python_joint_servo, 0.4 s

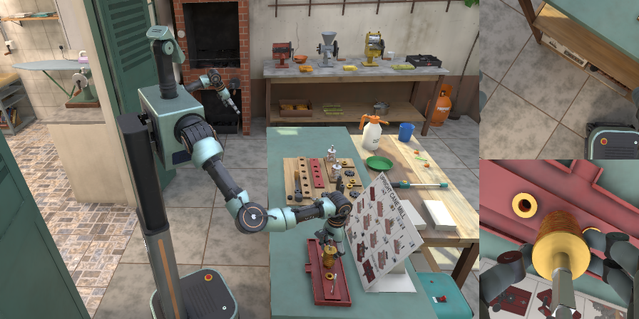R joints 10 49 78 48 -92 -98, 445 -552 119, -1 1 -100, 2 100 1, 39, tips 0 -28 145, 12 28 146, -12 28 146. L joints 13 62 102 -119 83 -79, 542 487 311, 44 0 -90, 0 -100 0, 126, tips 0 75 145, 12 -74 147, -12 -74 147. Torso joints 880. Base. Camera -232 -1189 1100, 37 76 -53, 89 -46 -4
right.servo_j([0.171, 0.855, 1.353, 0.844, -1.602, -1.712])
right.gripper.move(0.039)
right.move_thumb(0.000, -0.028, 0.145)
right.move_index(0.012, 0.028, 0.146)
right.move_middle(-0.012, 0.028, 0.146)
left.servo_j([0.235, 1.089, 1.781, -2.083, 1.450, -1.383])
left.gripper.move(0.126)
left.move_thumb(0.000, 0.075, 0.145)
left.move_index(0.012, -0.074, 0.147)
left.move_middle(-0.012, -0.074, 0.147)
torso.move(0.880)
base.move(0.000, 0.000, 0.000)

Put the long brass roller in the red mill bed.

right.servo_j([0.156, 0.864, 1.360, 0.858, -1.586, -1.699])
right.gripper.move(0.024)
right.move_thumb(0.000, 0.005, 0.130)
right.move_index(0.012, 0.000, 0.135)
right.move_middle(-0.012, 0.002, 0.137)
left.servo_j([0.230, 1.095, 1.781, -2.078, 1.443, -1.382])
